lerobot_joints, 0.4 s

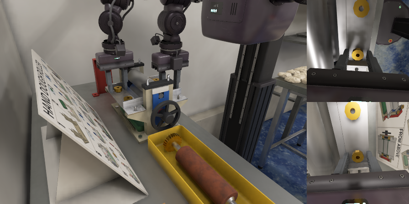R joints 106 17 -118 88 -67 16 71, 513 -69 125, 0 0 -100, 100 0 0, 41. L joints 108 16 -113 116 -66 8 97, 362 23 124, -1 0 -100, -100 2 1, 41. Torso joints 785. Base. Camera 696 526 391, -42 -78 -47, -88 48 -1
{"right_j1.pos": 105.9, "right_j2.pos": 16.8, "right_j3.pos": -117.6, "right_j4.pos": 87.7, "right_j5.pos": -67.4, "right_j6.pos": 15.9, "right_j7.pos": 70.7, "right_grip.pos": 37, "left_j1.pos": 108.0, "left_j2.pos": 15.7, "left_j3.pos": -113.0, "left_j4.pos": 116.1, "left_j5.pos": -66.3, "left_j6.pos": 8.1, "left_j7.pos": 97.2, "left_grip.pos": 37, "t1.pos": 784.9, "forward.pos": 0.0, "left.pos": 0.0, "turn_left.pos": 0.0}

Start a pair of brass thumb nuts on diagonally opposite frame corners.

{"right_j1.pos": 105.8, "right_j2.pos": 16.7, "right_j3.pos": -117.6, "right_j4.pos": 87.5, "right_j5.pos": -67.4, "right_j6.pos": 16.0, "right_j7.pos": 70.6, "right_grip.pos": 16, "left_j1.pos": 107.9, "left_j2.pos": 15.7, "left_j3.pos": -113.1, "left_j4.pos": 115.9, "left_j5.pos": -66.2, "left_j6.pos": 8.0, "left_j7.pos": 97.1, "left_grip.pos": 16, "t1.pos": 784.8, "forward.pos": 0.0, "left.pos": -0.1, "turn_left.pos": 0.0}
